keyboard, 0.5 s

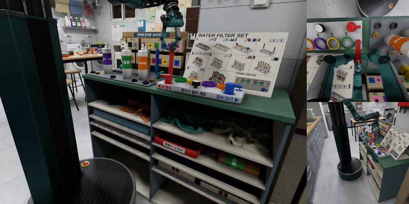R 92 34 858, 1 100 0, -42 0 91, 18, tips 0 -18 150, 15 9 150, -14 8 151. Base. Camera 983, 1 35 94, 100 -2 0

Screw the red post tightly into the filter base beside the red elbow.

> q58 index 0 1 1 middle 2 -1 -1
